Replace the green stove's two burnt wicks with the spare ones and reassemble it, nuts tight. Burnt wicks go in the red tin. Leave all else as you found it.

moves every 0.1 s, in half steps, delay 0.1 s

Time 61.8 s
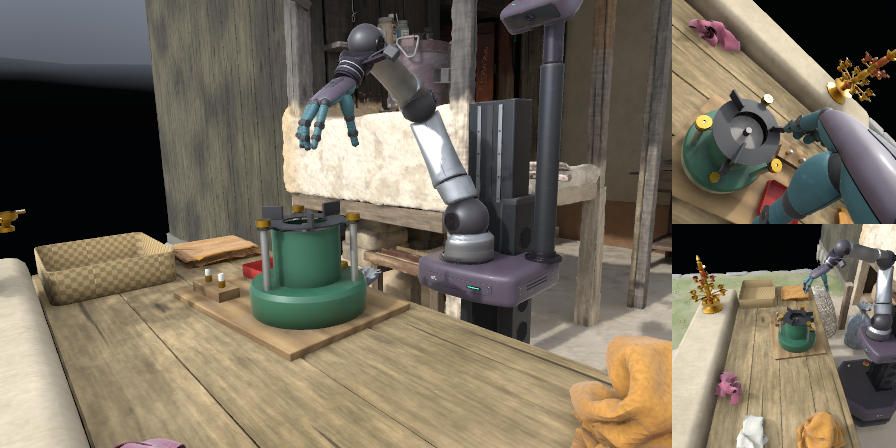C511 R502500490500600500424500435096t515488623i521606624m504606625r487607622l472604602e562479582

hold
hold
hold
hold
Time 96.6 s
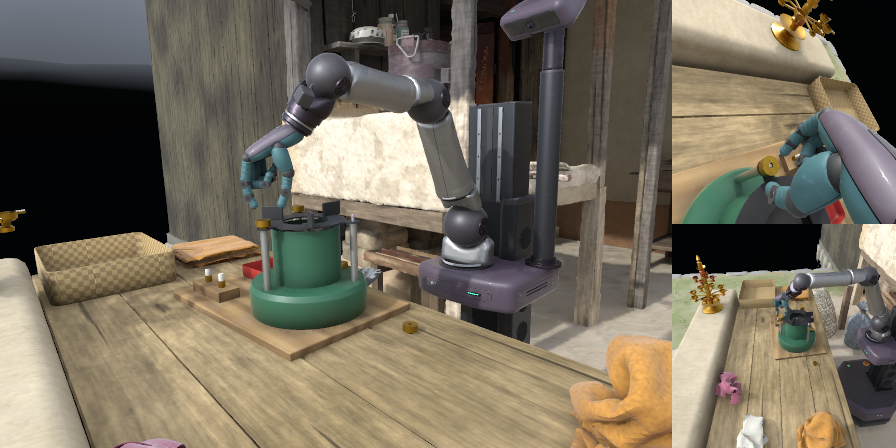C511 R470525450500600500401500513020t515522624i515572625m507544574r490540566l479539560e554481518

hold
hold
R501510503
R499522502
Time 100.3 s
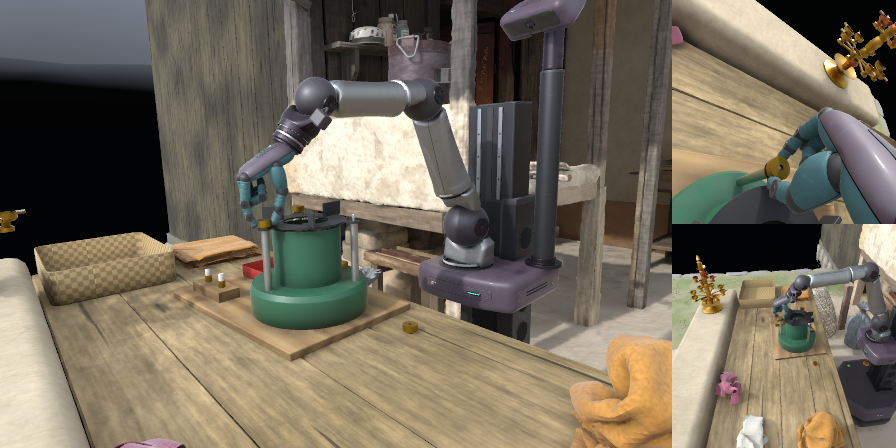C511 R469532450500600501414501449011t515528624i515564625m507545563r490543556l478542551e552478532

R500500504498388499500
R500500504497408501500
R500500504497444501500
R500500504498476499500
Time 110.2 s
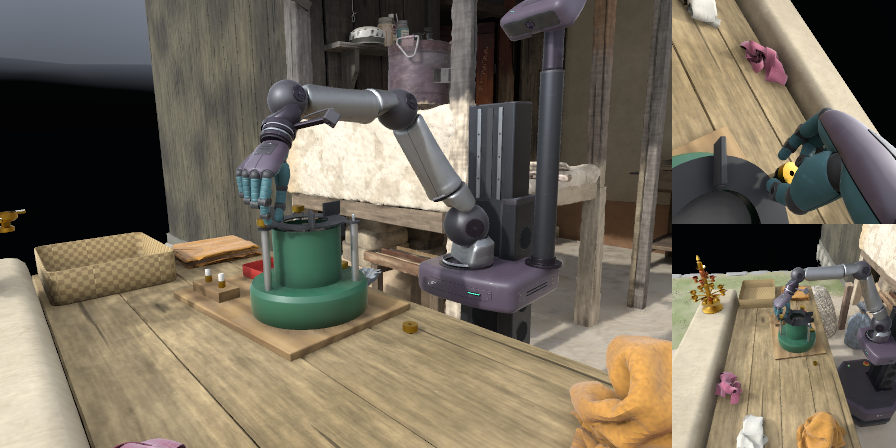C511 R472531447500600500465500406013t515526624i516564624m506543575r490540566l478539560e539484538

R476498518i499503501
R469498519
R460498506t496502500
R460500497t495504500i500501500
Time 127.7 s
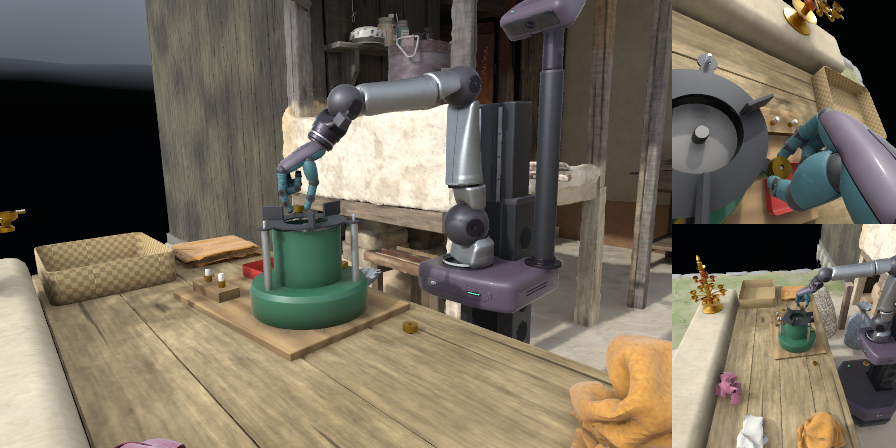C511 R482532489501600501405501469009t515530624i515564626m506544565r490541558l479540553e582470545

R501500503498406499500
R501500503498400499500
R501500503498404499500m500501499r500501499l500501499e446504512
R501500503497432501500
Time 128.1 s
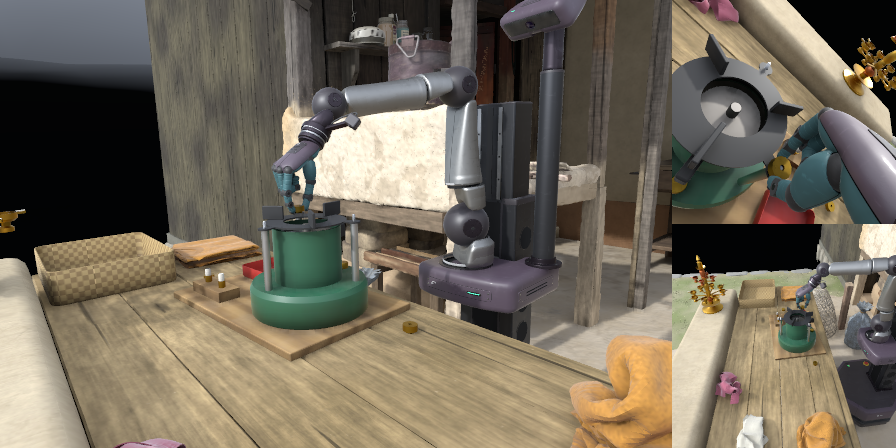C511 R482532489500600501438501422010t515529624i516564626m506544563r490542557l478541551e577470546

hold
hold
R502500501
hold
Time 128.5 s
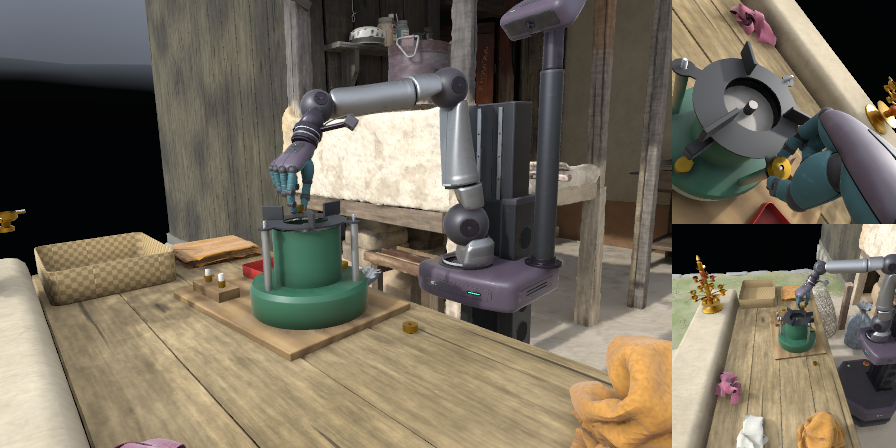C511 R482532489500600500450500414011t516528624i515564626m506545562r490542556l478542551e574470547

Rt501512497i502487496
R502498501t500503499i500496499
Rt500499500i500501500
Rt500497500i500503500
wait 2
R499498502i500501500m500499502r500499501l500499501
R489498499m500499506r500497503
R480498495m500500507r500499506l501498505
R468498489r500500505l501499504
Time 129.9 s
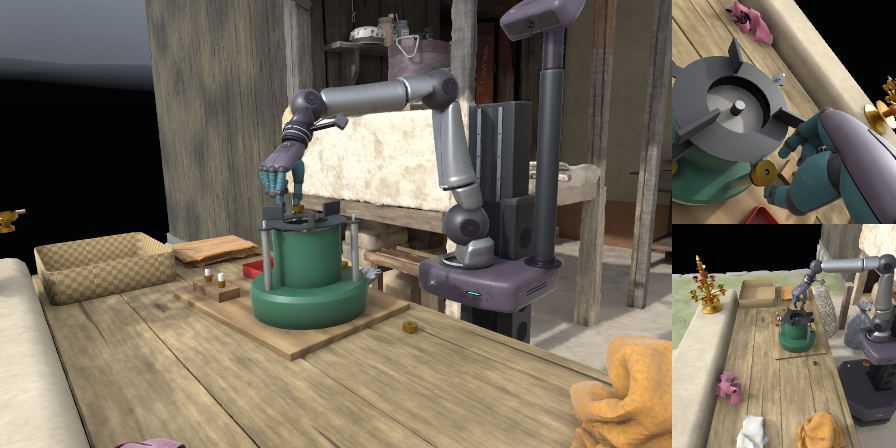C511 R477532490500600500450500413016t515525625i515568626m506544570r491541563l479540556e571471548

R529498505t500501500m500500502r500500502l500500502
R524500482t500499500
R532500479t500498500i500496499
R541500493i501495499m500499501
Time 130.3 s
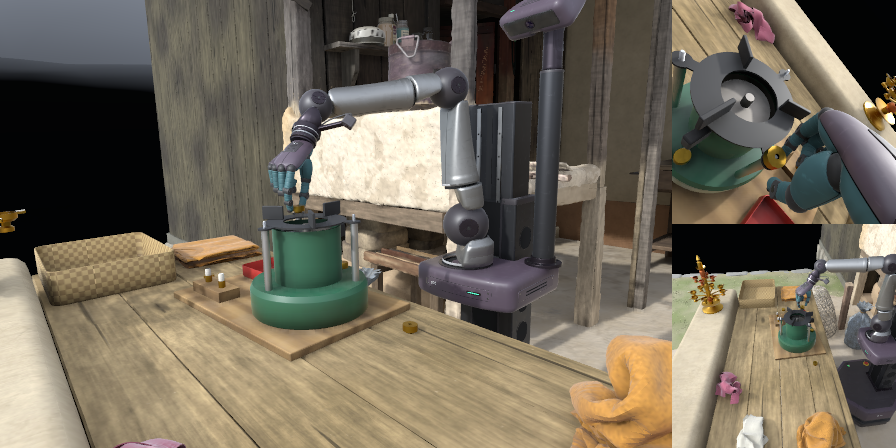C511 R482532491500600500450500414016t515527624i514572626m507544572r491541565l478540558e576470547

R539498501i501493499
R510498478i501492499
R478500457i501491498
R467500467
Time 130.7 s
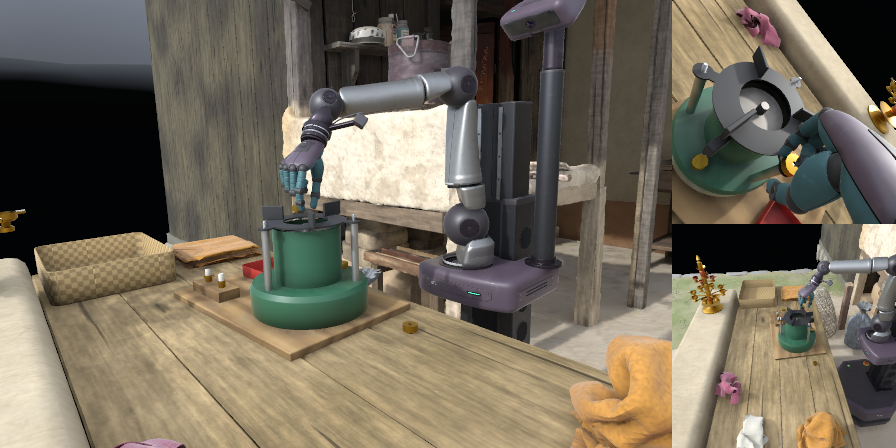C511 R486532488500600500450500414014t515526624i515566625m507543573r491541565l478540558e577470547

R475500497i500501500m500500501l501499501
R478498518i500503501r500500501
R472498522t497503500i499503501
R460498510
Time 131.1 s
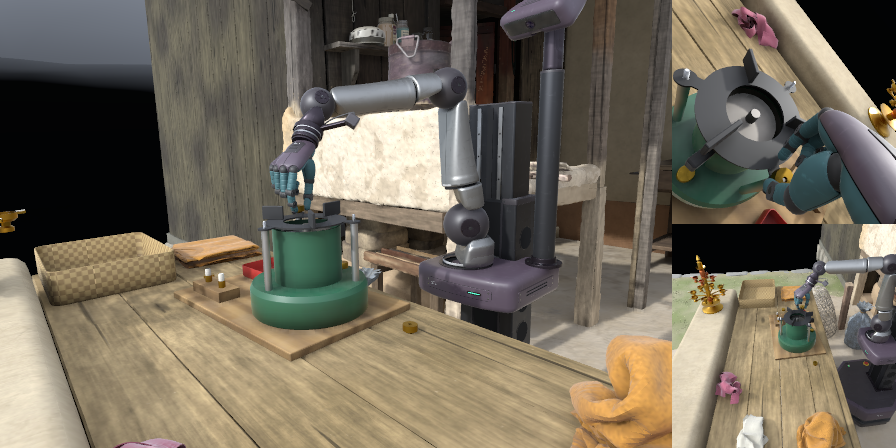C511 R482532487500600500450500413016t519523625i516566625m507543574r491540566l479539559e572471547

R462500506t494505499
R490500526t494509498
R523500546t497510498
R534498536t500505499
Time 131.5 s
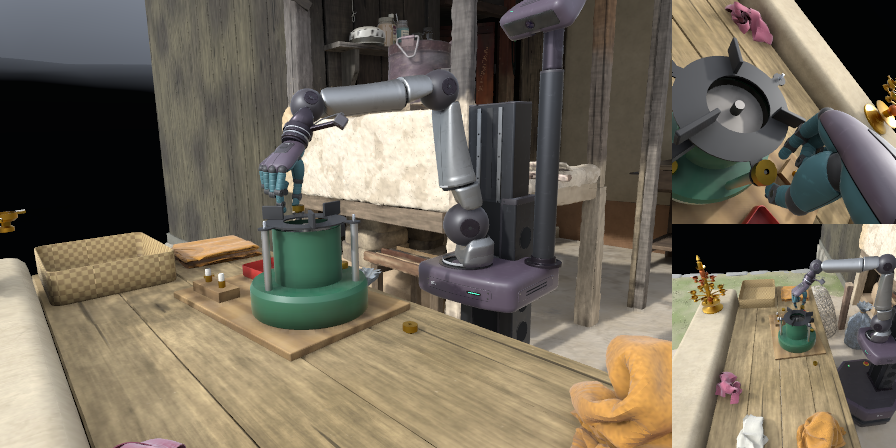C511 R477532490500600500450500413014t513527624i515567625m507543574r491540566l479539560e571471548

R529498505t502499500
R524498482
R532500479
R541498493i501495499
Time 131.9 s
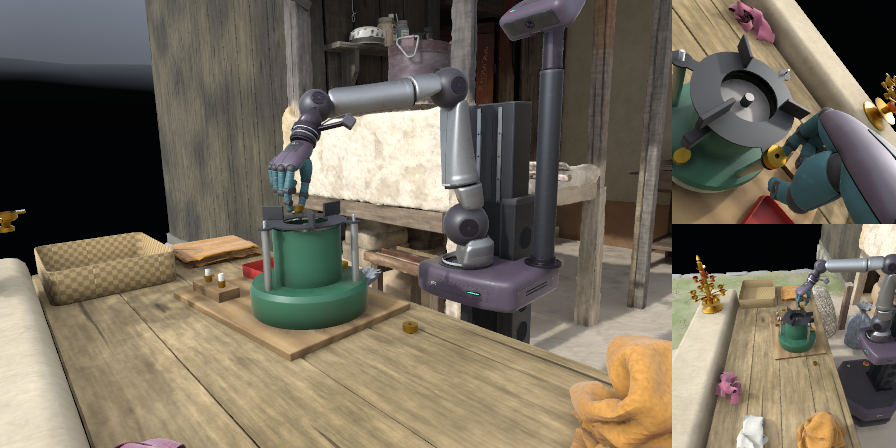C511 R482532491500600500449500414015t514527624i514571626m507543574r491540566l479539560e576470547

R539498501
R510498478i502492499
R478500457i501491499
R467500467
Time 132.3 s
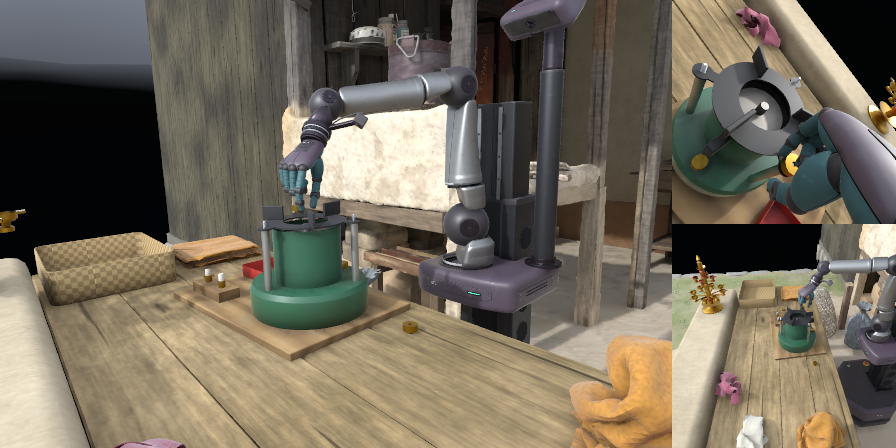C511 R486532489500600500450500414013t515527624i515567625m507543574r491540566l479539560e577470547

R475500497i499501500
R478498518
R472500522t497502500
R460500510t495502500i500502500
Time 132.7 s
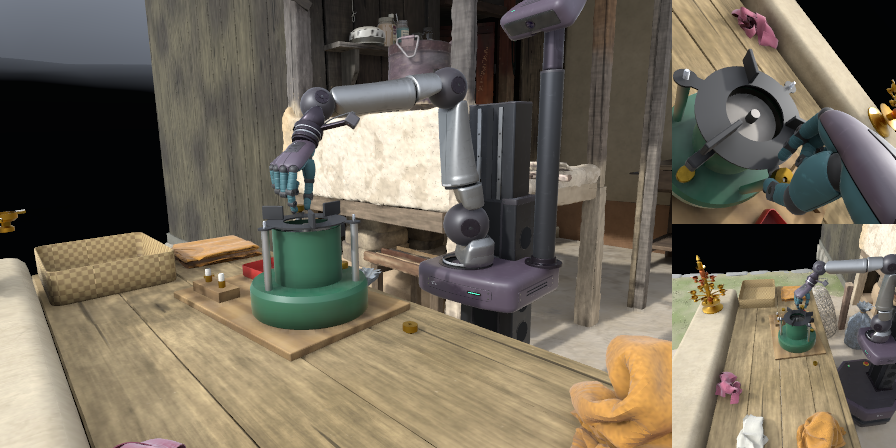C511 R482532487500600500450500413016t520524625i515566625m507543574r491540566l479539560e572471547

R461500504t494505499
R490500526t494508499
R523498546t497510498
R534496536t500506499
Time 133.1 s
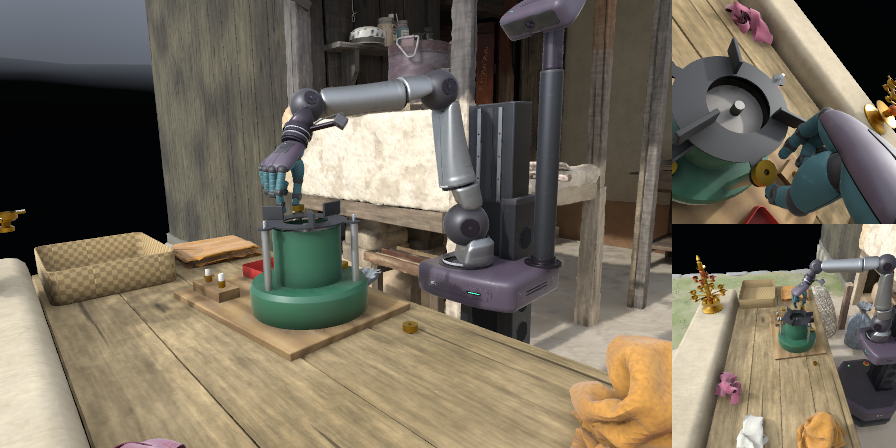C511 R477532490500600500450500413014t513526624i515567625m507543574r491540566l479539560e571471548

R529496505t502500500
R525500483t502498501
R532500479i501497500
R541500493t501498500i501495499
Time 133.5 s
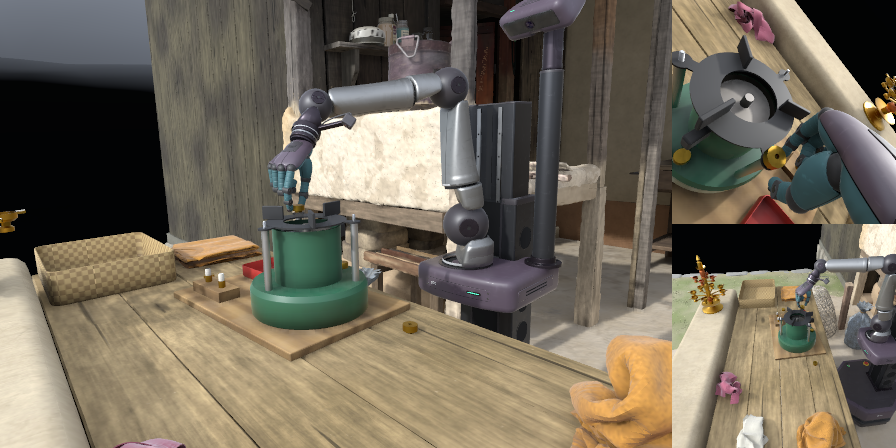C511 R482532491500600500449500414015t514527624i514572626m507543574r491540566l479539560e576470547

R538498500i501493499
R510498478i501492499
R478498457i501492499
R469500468i501495499
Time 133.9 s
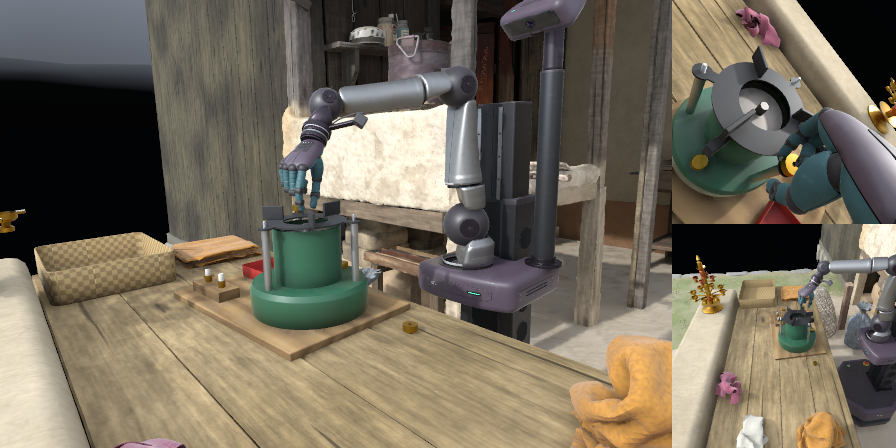C511 R486531488500600500450500414014t515526624i515567625m507543574r491540566l479539560e577470547

R475500497i500501500
R478498518
R472500522t497503500i499503501e475506511
R460500510
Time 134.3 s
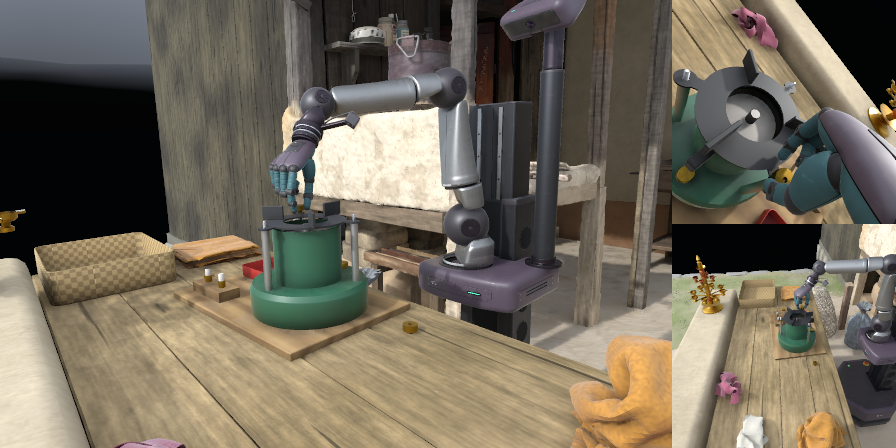C511 R482532487500600500450500413016t520524625i516566625m507543574r491540566l479539560e572471547

R462500506t494505499
R490500526t494509499
R523498546t497510498
R535496534
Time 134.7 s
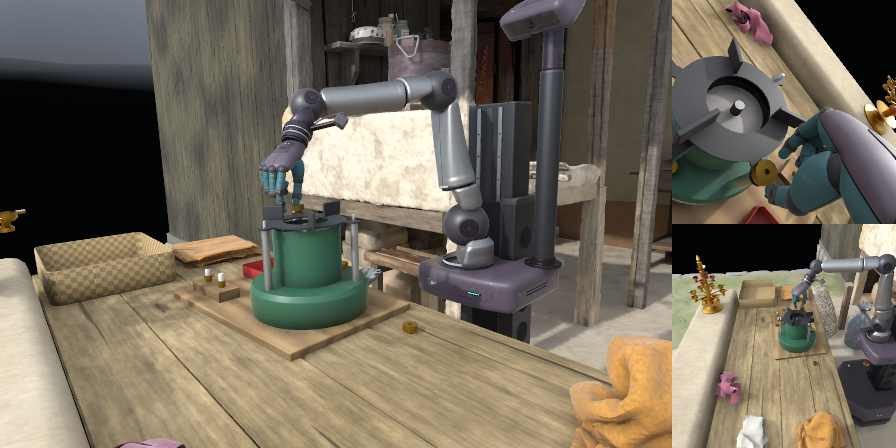C511 R477532490500600500450500413014t513526625i515567626m507543574r491540566l479539560e571471549

R529498505t501499500
R524500482t502497501
R532500479i501496499
R540500494
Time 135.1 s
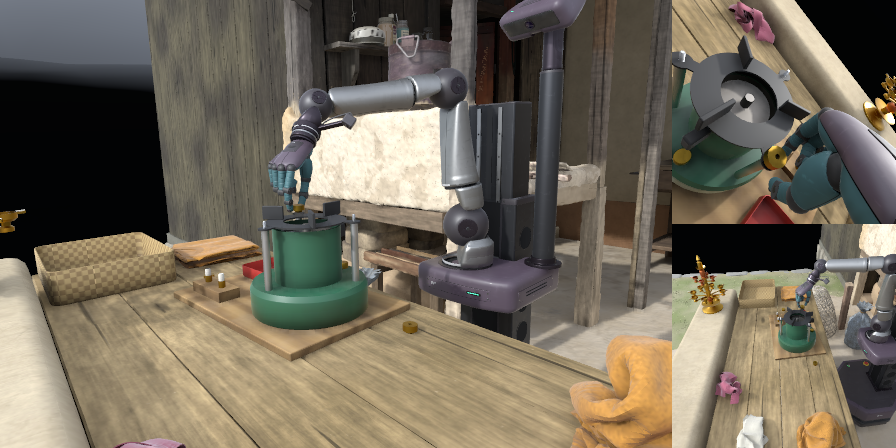C511 R481532492500600500449500414014t514528624i514571626m507543574r491540566l479539560e575471548

R539498501i502493499
R510498478
R478498457i501491498
R467500467i500496499
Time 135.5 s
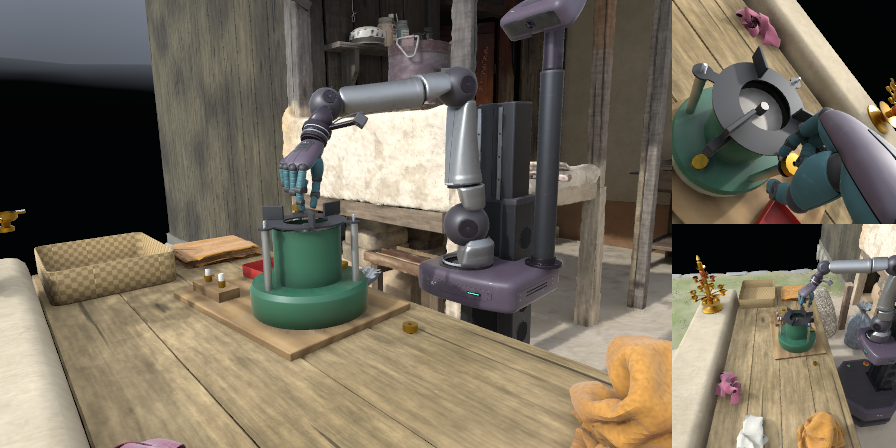C511 R486531489500600500450500414014t514526625i516566625m507543574r491540566l479539560e577470547

R475500497i499501500
R478498518i499503501
R472500522t498503499
R460500510t496503499
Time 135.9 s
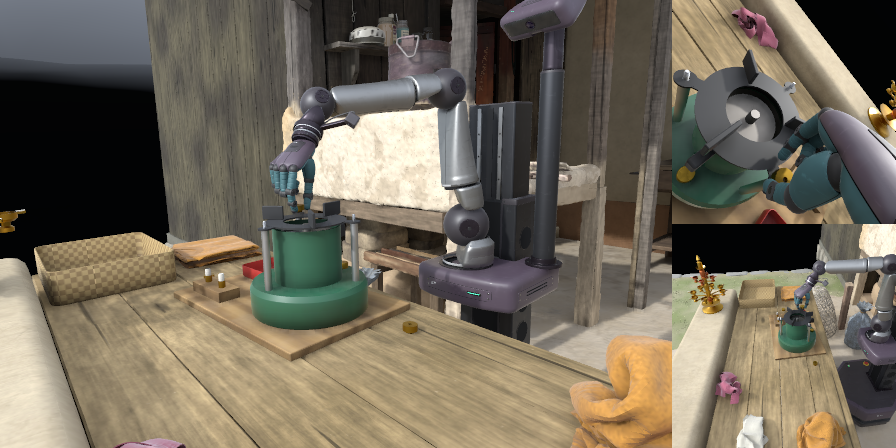C511 R482531487500600500450500413016t519523625i515566625m507543574r491540566l479539560e572471548

R457500498t494505499
R468500492t494509498
Rt497511498
R496498498t500509498
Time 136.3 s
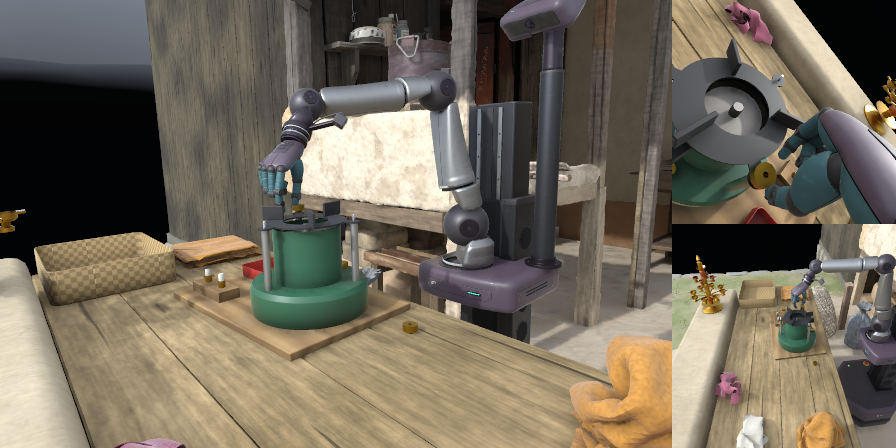C511 R475532487500600500450500413015t512525624i515567626m507543574r491540566l479539560e566472548

Rt501502500
Rt502498501
R507498510t503497501
R523498535t502497501
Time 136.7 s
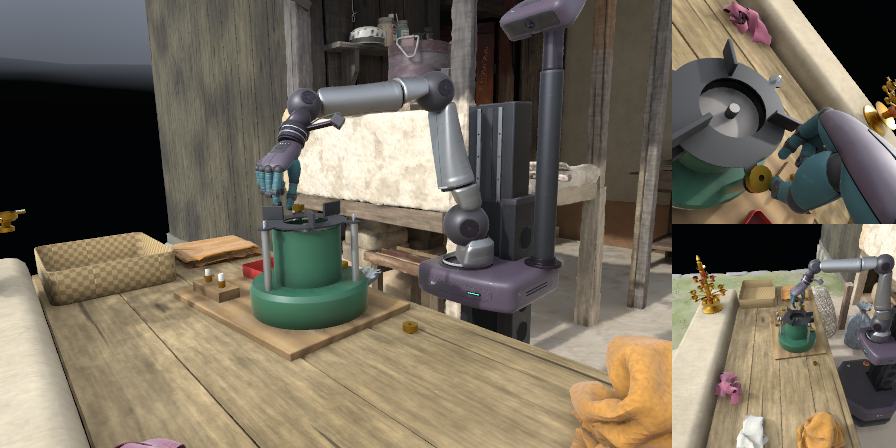C511 R475532487500600500450500413011t513529624i515567626m507543574r491540566l479539560e566472548

R541498554
R538498537t502497501
R529498505t501499500
R524500482
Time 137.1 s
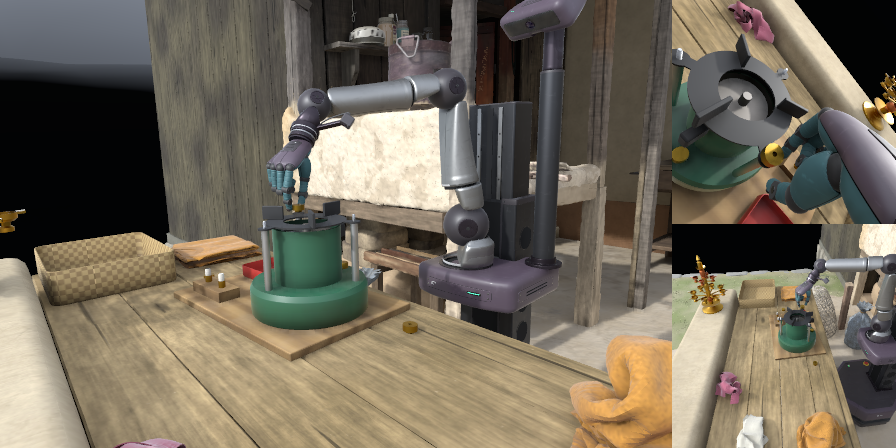C511 R480531493499600500449500414016t515526625i514570626m507543574r491540566l479539560e574471548

R532500479i501497499
R542500491i501495499
R540498499i502493499
R510498478i502492499
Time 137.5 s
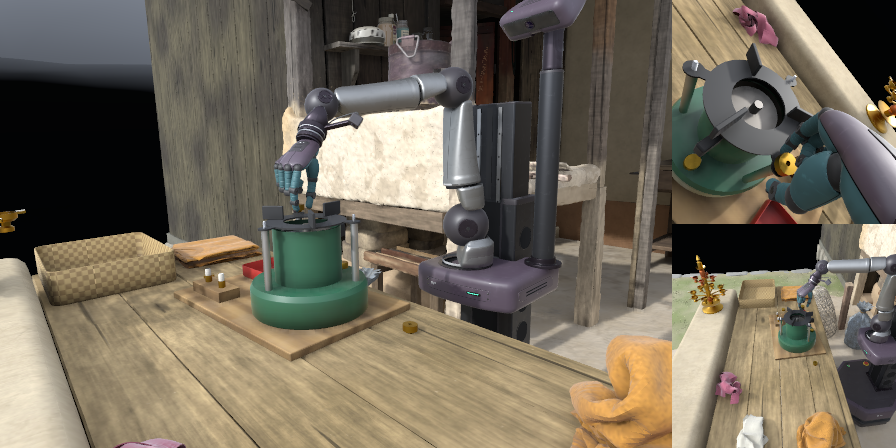C511 R486532490500600500450500414017t515526624i515572626m507543574r491540566l479539560e579470547

R478498457i501491498
R467500467i500497499
R475500497i499501500
R478498518t499501500i499503501
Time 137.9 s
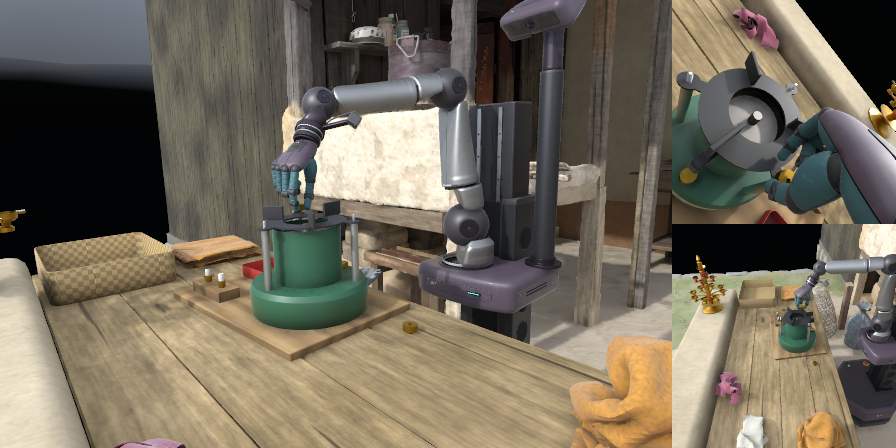C511 R483531486500600500450500413015t518524625i516565625m507543574r491540566l479539560e573471548

R472498522
R460500510t495502499
R460500506t494505499
R490500526t494508499
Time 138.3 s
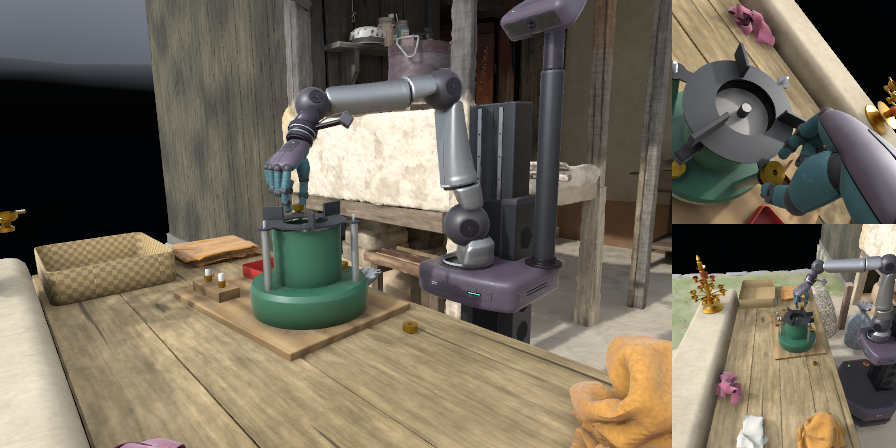C511 R477532488500600500450500414020t515520625i515567625m507543574r491540566l479539560e569472548

R523498546t497510498
R534498536t500505499
R529498505t502500500
R524500482t502498501
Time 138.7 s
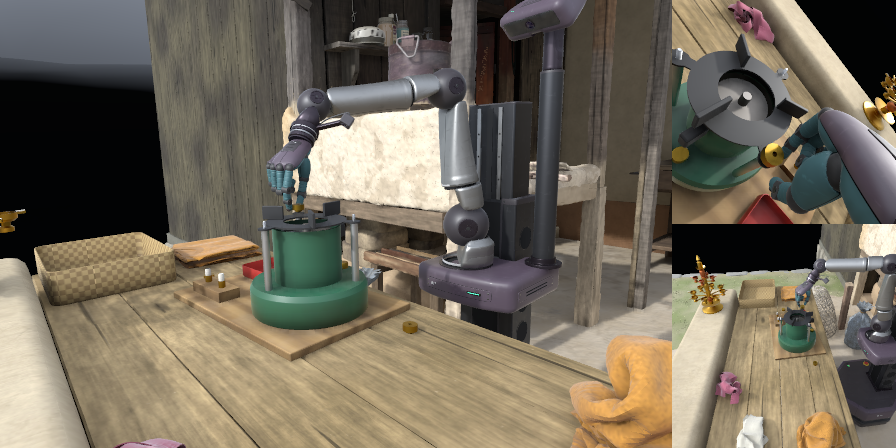C511 R480531493500600500449500414013t513529624i514570626m507543574r491540566l479539560e574471548

R532500479t502498501
R542500491i501495499
R540498499
R510498478i502492499
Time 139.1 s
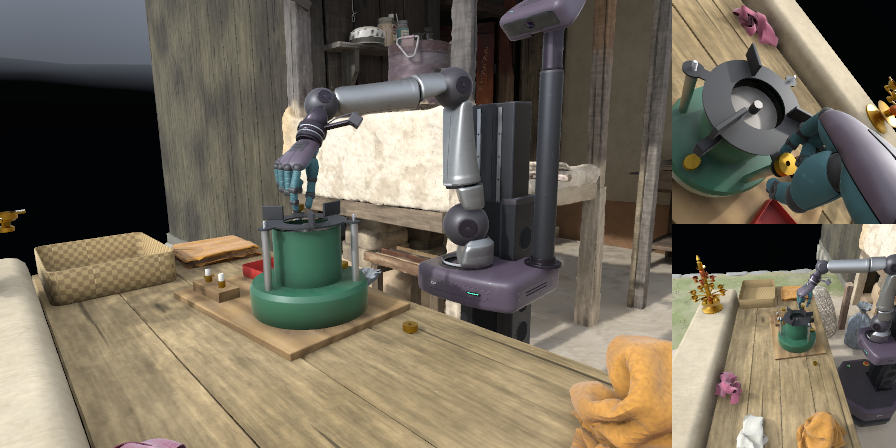C511 R486531490500600500450500414016t515527625i514572626m507543574r491540566l479539560e579470547

R478498457i501491499
R467500467i501495499
R475500497i500501500
R479498521i499503500
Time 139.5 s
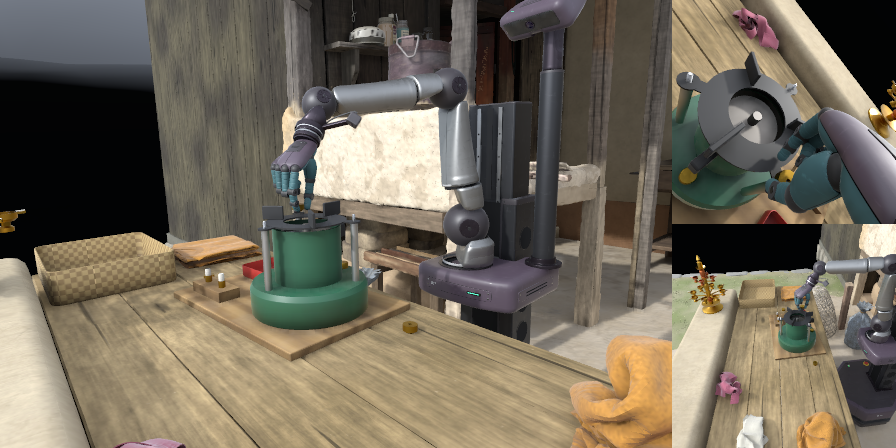C511 R483531485500600500450500413014t518524625i516564625m507543574r491540566l479539560e573471548

R472500522t497502499
R459500512t494502499e462506511
R460500506
R490498526t493508498
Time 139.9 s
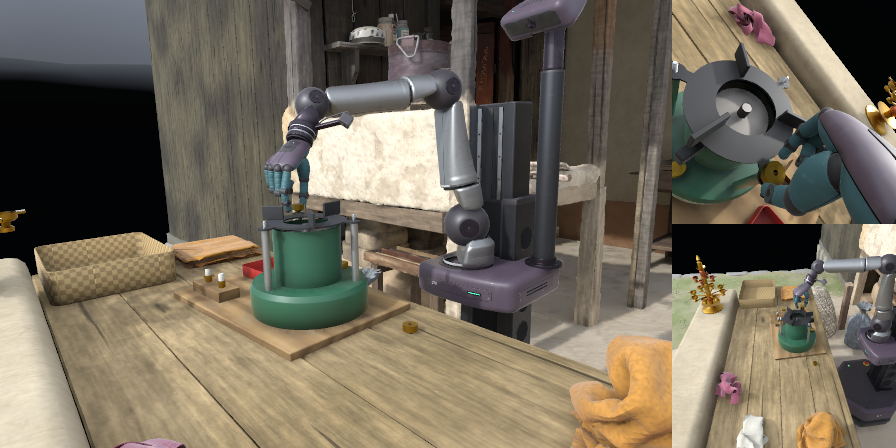C511 R477531488500600500450500414020t515520625i515567625m507543574r491540566l479539560e568472549

R523498546t497510498
R535498534t500504499
R529498505t502500500
R524500482t502498501
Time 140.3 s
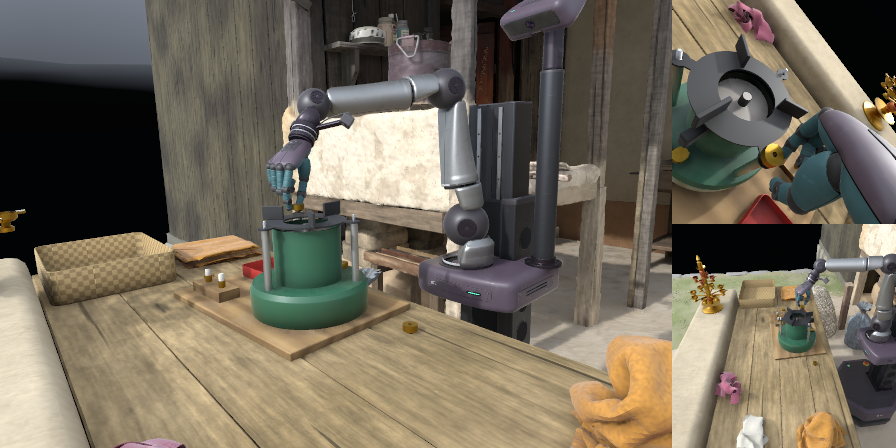C511 R480531493500600500449500414013t513528623i514570625m507543574r491540566l479539560e574470549

R532500479t502498501i501497500
R543500493i501495500
R539498501
R510498478i501492499
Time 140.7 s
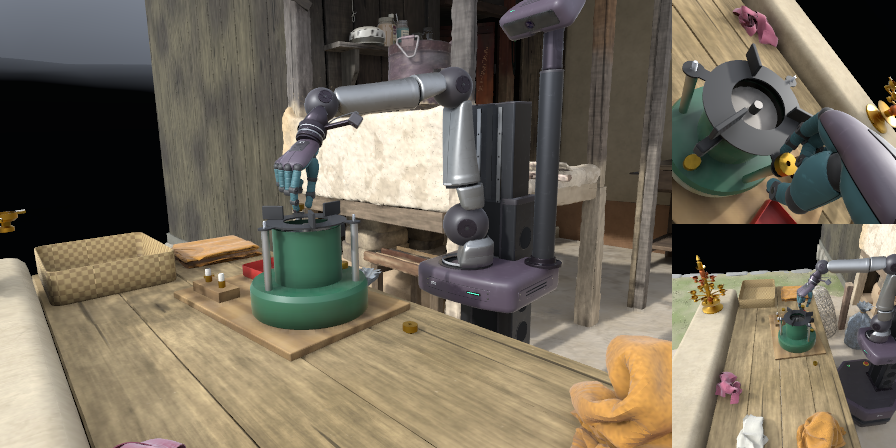C511 R486531490500600500450500413016t515526624i515572626m507543574r491540566l479539560e579470548

R478500457i501491498
R467500467
R475500497i500501500
R477498520
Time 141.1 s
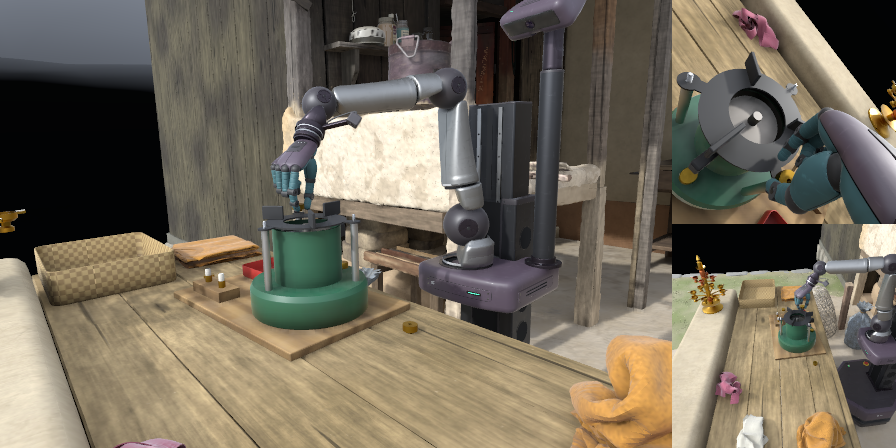C511 R483531485500600500450500413014t518524625i516564625m507543574r491540566l479539560e573471548

R472498522i499503501
R460498510t495502499
R461500504t493505499
R490500526t493508499
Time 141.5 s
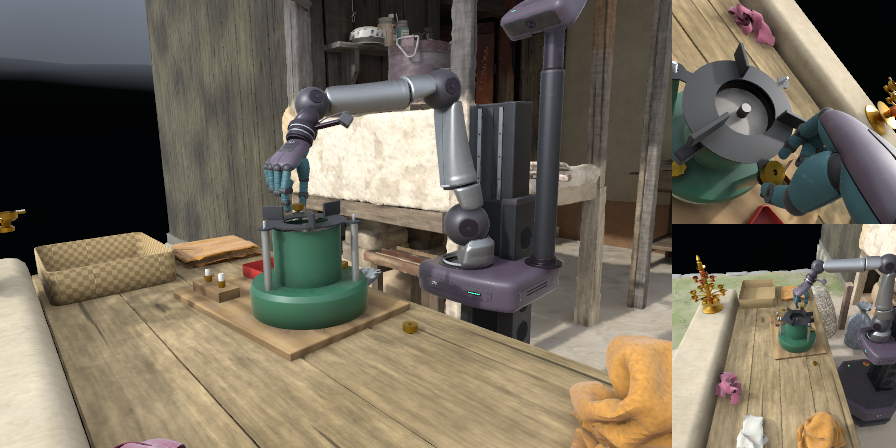C511 R477531488500600500450500414020t515520625i515567626m507543574r491540566l479539560e568471549

R523498546t497510499
R534496536t500505499
R529496505t502500500
R524500482t502498500
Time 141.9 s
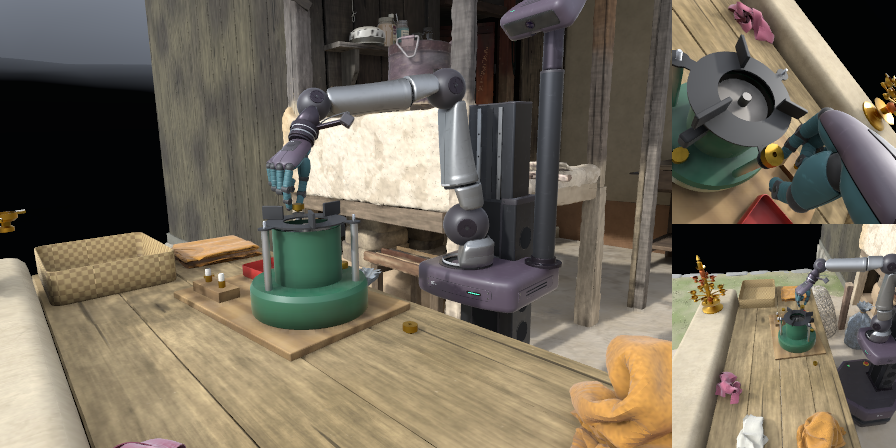C511 R480531493500600500449500414013t513529624i514570626m507543574r491540566l479539560e574470549

R532500479i501497499
R543500493i501496499
R539498501t501499500i502494499
R510498478i501493498
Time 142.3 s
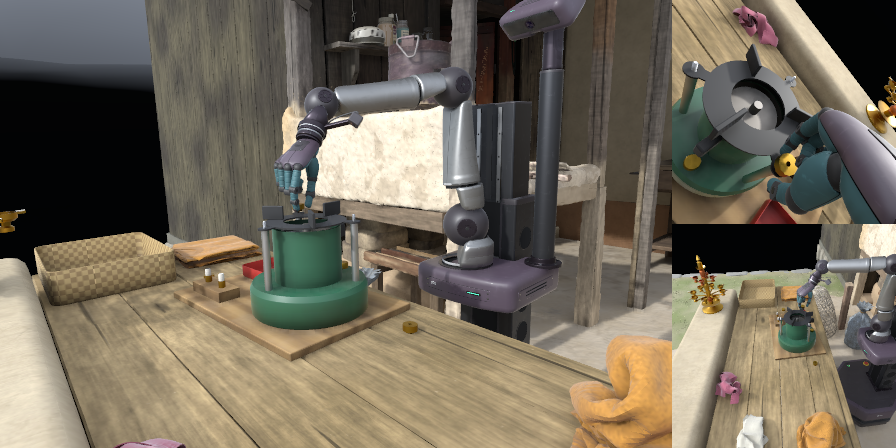C511 R487531490500600500450500413015t514527624i515570626m507543574r491540566l479539560e579470547

R476498456i501494499
R467500467i500498500
R475498497i499501501
R479498521i499502500
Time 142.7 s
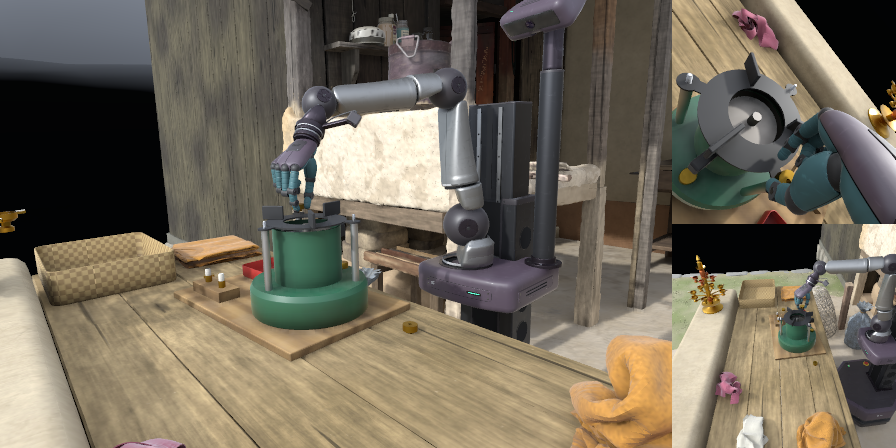C511 R483531486500600500450500413015t517524624i516565625m507543574r491540566l479539560e573471548

R472498522i499502500
R461498508t497504500i500501500
R464498501
R493498523t499507499
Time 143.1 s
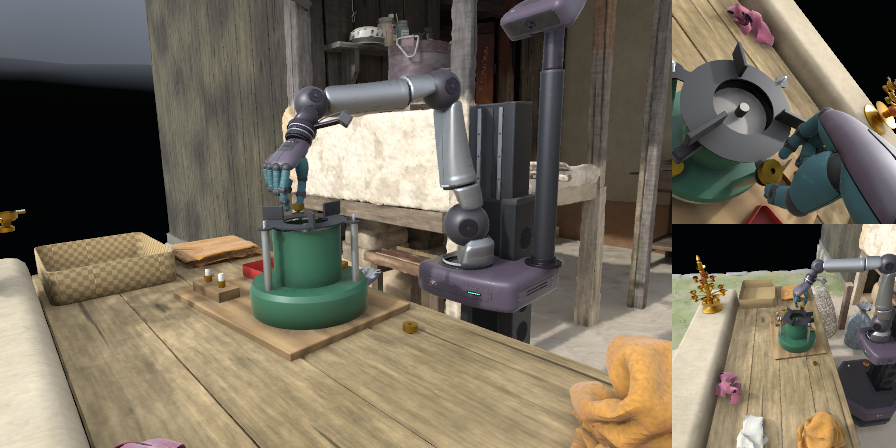C511 R477531488500600500450500414017t513523625i515567625m507543574r491540566l479539560e568472549

R525498547t501506499
R534496536t501503499
R527498504t501499500
R514500480
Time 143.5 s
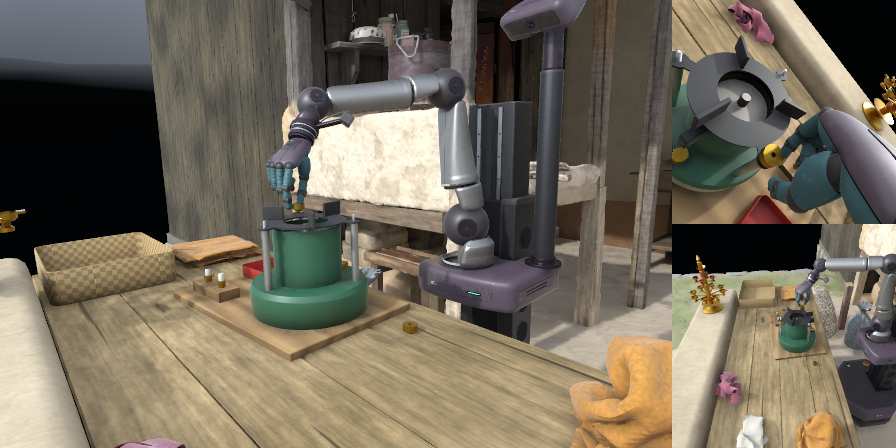C511 R481531493500600500450500414013t514529624i515570626m507543574r491540566l479539560e574470549

R511502476
R507500486i500496500
R503500493i500497500
Ri500499500
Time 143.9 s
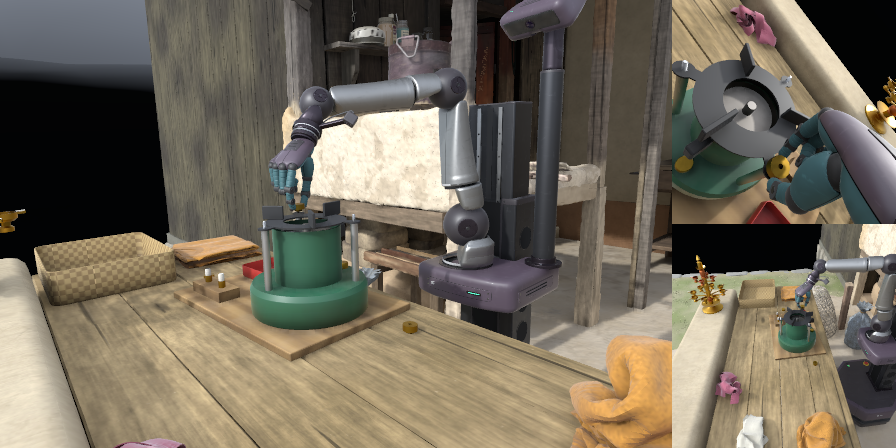C511 R482531489500600500450500413013t515527624i515567626m507543574r491540566l479539560e574470548

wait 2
R500500500t500504500i500495500
hold
Rt500499500i500494500
Rt501504499i501496499
R501502503t501509498i501492497m500500498r499500498l500501498
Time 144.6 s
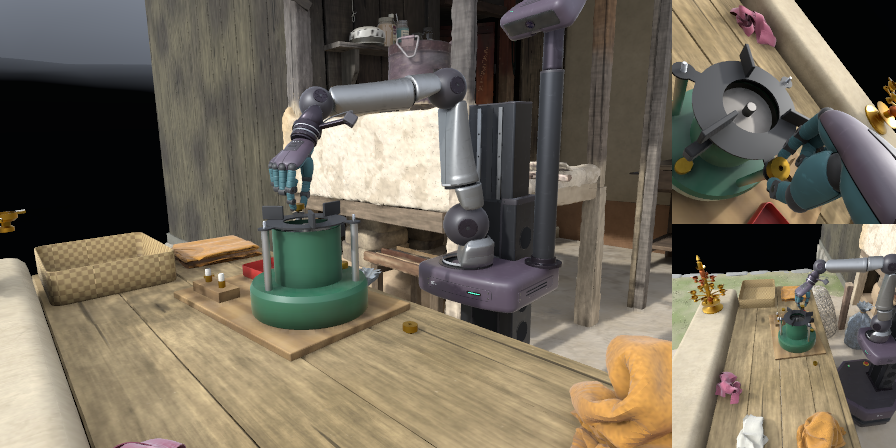C511 R482531489500600500450500413012t515527625i515564626m507543574r491540566l479539560e574471548

Rt502513497i502490496m500500497r499500497l500500497
Rt501512497m500500497
Rt501512497i502489497m500500497r500500497l501500497
Rm500500497r500500497
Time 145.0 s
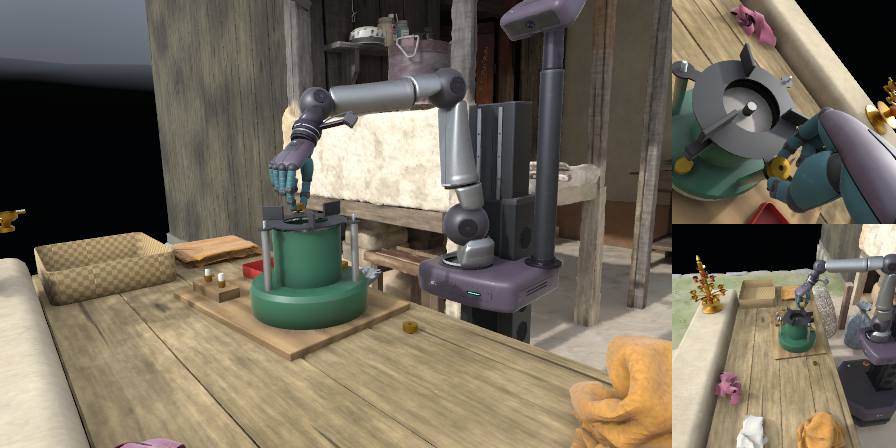C511 R482531489500600500450500413010t515529624i516564625m507543571r490540563l479539557e574471548

R502498501m500500497l501501498
R502496501m500500497r500501497l500500498
R502494501500496500500
R502494501500470500500m500500497r500501497l500500498e472506513
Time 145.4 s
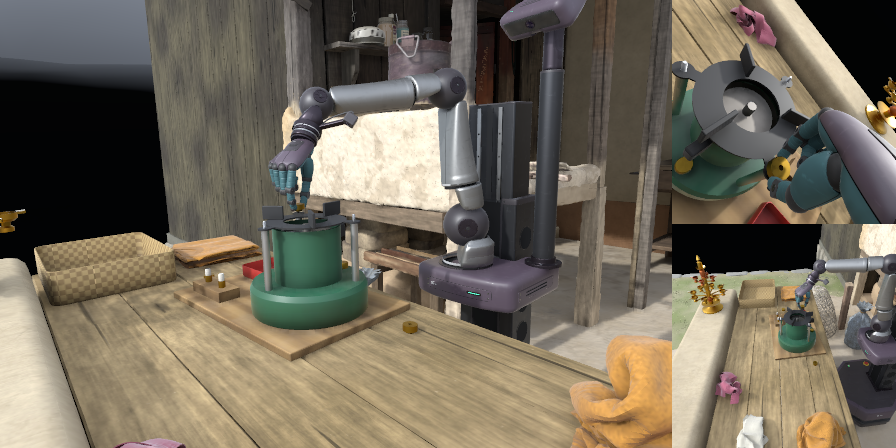C511 R482531489500600500450500413010t515529624i516564625m507544567r490541560l479540554e574471548

R502494501500444500500
R499496502500424500500t502511497m500500497r500501498l500501498
R499496502500422500500
R501498503498444499500
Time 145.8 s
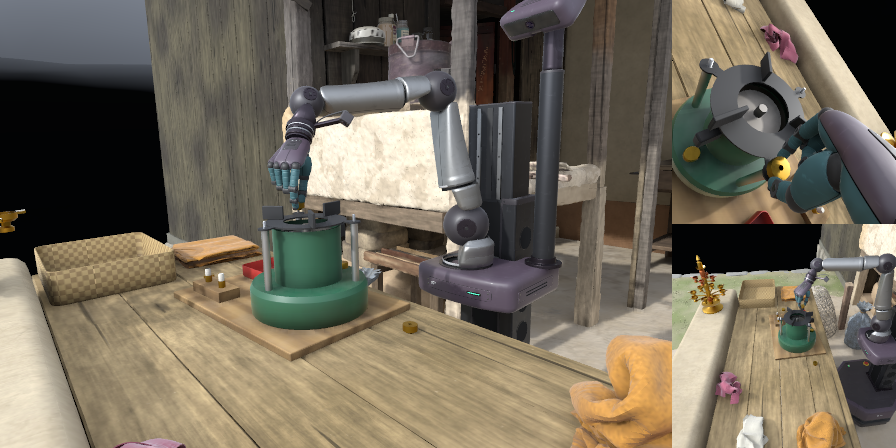C511 R482530489500600501481500402010t514529624i516564625m507544564r490542557l478540552e562473552

R501498503498470499500m500501499r500501499l500501499
hold
hold
hold
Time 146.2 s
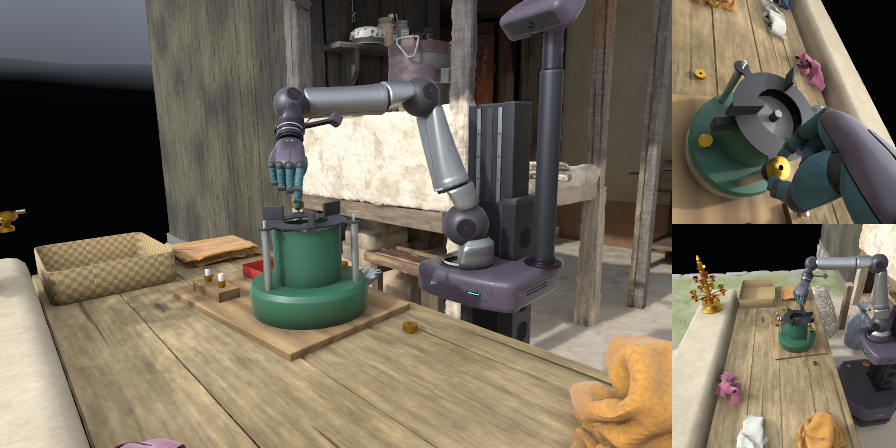C511 R482530489500600500500500400010t515529624i516564625m507544563r490543556l478541551e558475553

R502480501
R501462503500502500500
R491460514500504500500
R478476529500508500500
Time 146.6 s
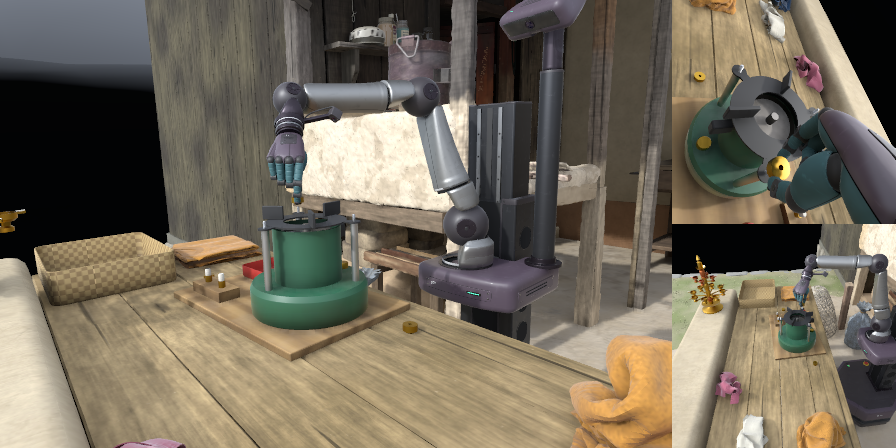C511 R481526490500600500499500400010t515529624i516564625m507545563r490543556l478541551e558475553

R456506552500512500500
R438532571500516500500
R430552580500518500500
R426562583500520500500
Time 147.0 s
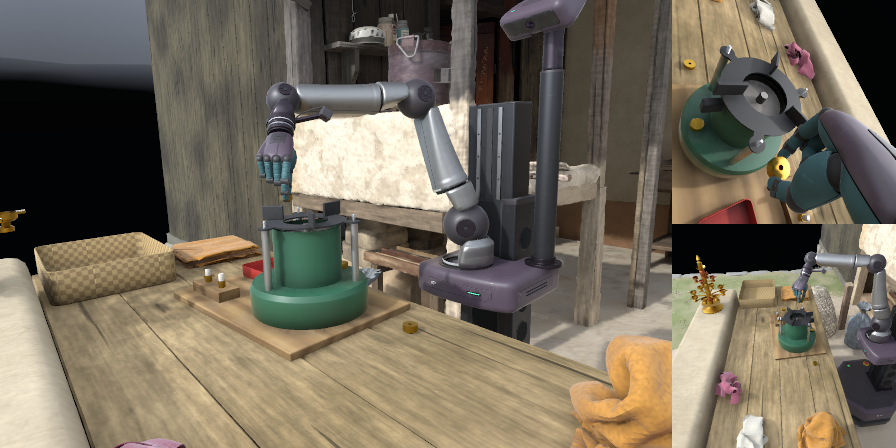C511 R472530500500600500491500400010t515529624i516564625m507545563r490543556l478541551e554476556

R429566582500520500500
R429568582500520500500
R430570580502518501500
R430572580501518503500
